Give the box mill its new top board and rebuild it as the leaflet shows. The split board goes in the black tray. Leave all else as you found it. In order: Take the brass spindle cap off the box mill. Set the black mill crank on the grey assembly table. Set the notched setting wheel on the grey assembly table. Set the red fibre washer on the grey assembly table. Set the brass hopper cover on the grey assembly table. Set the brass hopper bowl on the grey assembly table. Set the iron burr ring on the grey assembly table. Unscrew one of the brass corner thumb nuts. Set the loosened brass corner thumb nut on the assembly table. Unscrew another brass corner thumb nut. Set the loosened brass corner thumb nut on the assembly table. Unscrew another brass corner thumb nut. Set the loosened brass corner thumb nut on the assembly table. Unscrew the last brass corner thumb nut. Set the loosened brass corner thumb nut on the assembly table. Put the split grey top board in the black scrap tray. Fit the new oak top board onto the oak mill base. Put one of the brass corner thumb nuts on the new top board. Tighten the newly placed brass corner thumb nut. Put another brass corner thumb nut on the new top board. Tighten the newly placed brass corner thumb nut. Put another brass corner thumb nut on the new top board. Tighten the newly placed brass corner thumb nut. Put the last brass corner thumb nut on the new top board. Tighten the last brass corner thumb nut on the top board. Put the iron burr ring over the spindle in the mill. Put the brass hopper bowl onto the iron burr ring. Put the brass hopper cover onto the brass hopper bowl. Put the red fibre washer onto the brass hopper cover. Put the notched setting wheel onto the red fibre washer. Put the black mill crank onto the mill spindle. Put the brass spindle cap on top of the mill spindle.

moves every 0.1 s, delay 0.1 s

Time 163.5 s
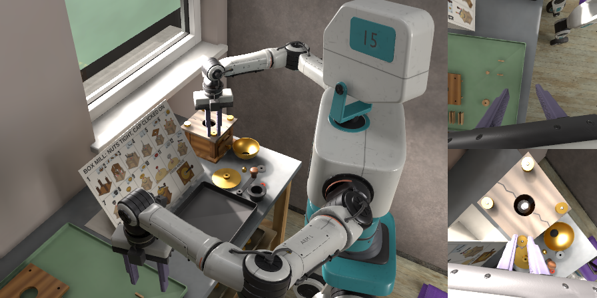C540 R497776592500600500596500526023e567711618 L461752420500600500596500473064e523685376

R500499500500440500500
R500499500500440500500e499495500
R500499500500440500500
R500499500500440501500
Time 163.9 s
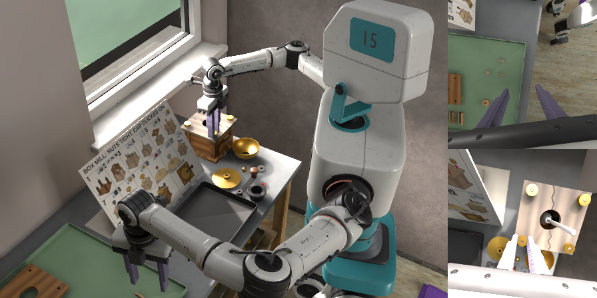C540 R497776592500600500540500592023e567711618 L461752420500600500596500473064e523685376

R500499500500440501500
R500499500500440500500
R500499500500440500500
R500499500500439500500
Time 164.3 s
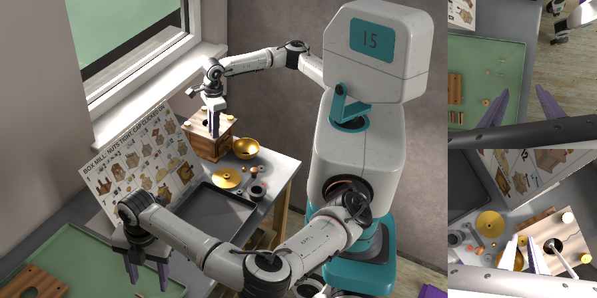C540 R497776592500600500453500588023e567710618 L461752420500600500596500473064e523685376

R500499500500439500500
R500499500500440500500
R500499500500440500500e500497500
R500499500500440500500
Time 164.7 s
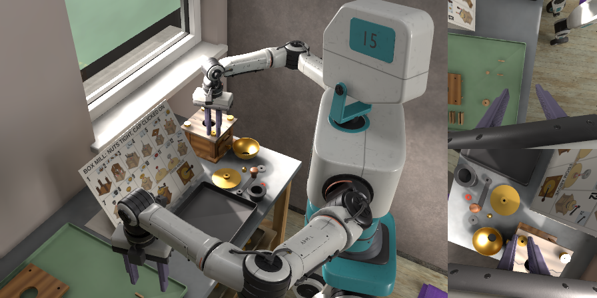C540 R497776592500600500402500518023e567711618 L461752420500600500596500473064e523685376

R500499500500440500500
R500499500500440500500
R500499500500440500500
R500500500500440500500
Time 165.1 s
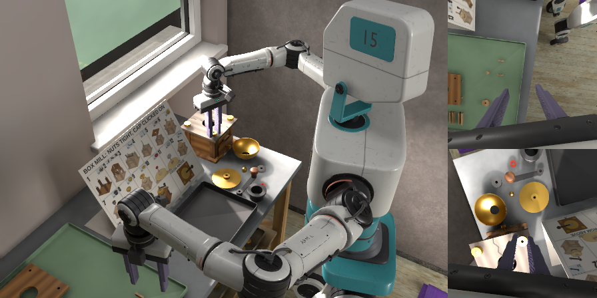C540 R497776592500600500418500443023e567710618 L461752420500600500596500473064e523685376

R500500500500440500500e501495501
R500500500500444500500
R500500500500465500500
R500500500500487500500
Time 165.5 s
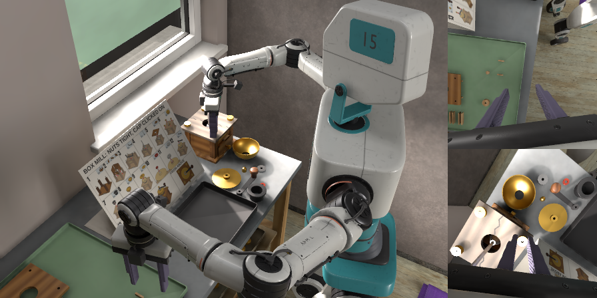C540 R497776592500600500498500400023e567709618 L461752420500600500596500473064e523686376

hold
hold
R500496500
R500491500
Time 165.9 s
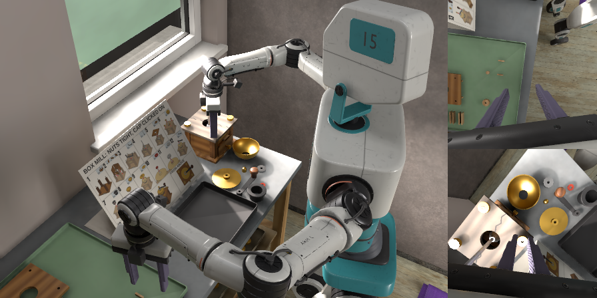C540 R497776592500600500503500400023e567709618 L461752420500600500596500473064e523685377

R500489500
R500490500
R500494500
hold
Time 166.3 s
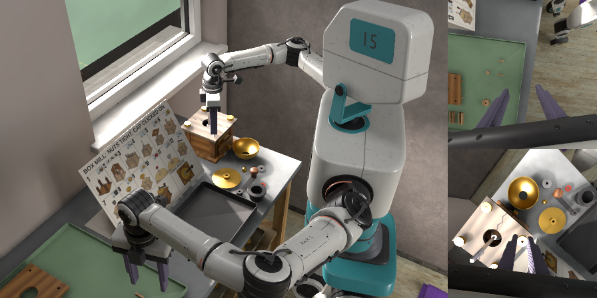C540 R497772592500600500503500400023e567707618 L461752420500600500596500473064e523686377

hold
R510499498500517500500
R523500495500534500500
R535506493500544500500
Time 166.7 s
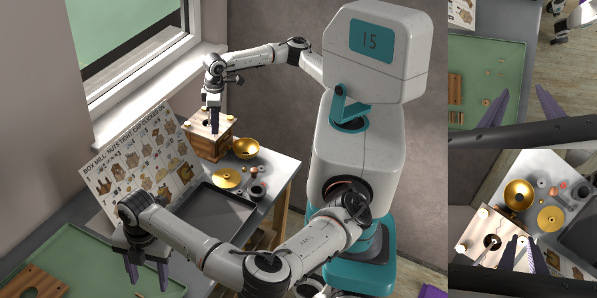C540 R500771591500600500486500401023e568707619 L461752420500600500596500473064e523686377

R543514491500549500500
R547519490499551500500
R548521490499551499500
R548521490499551499500
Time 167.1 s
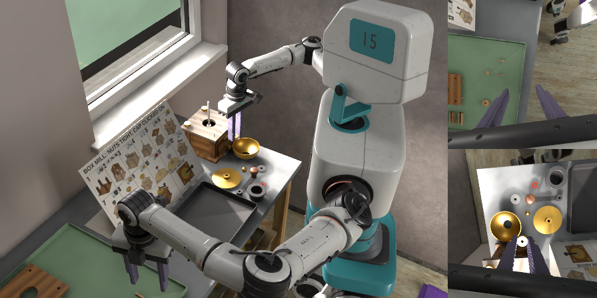C540 R518778587499600501424500435023e582709624 L461752420500600500596500473064e523686377

R548522489499551499500
R547523490499551500500e536499504
R545524490500552500500
R542527491500552500500
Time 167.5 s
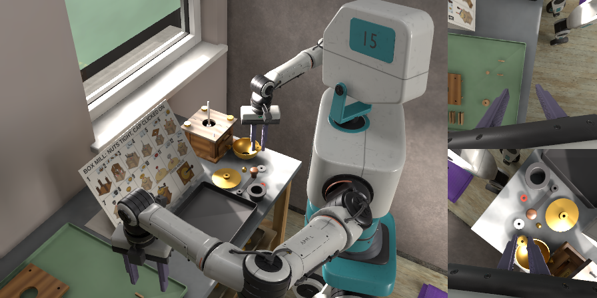C540 R539787583500600500400500506023e598711626 L461752420500600500596500473064e523685377

R537530492499551499500
R525528495499544499500
R514525497500534500500
R506521499500519500500
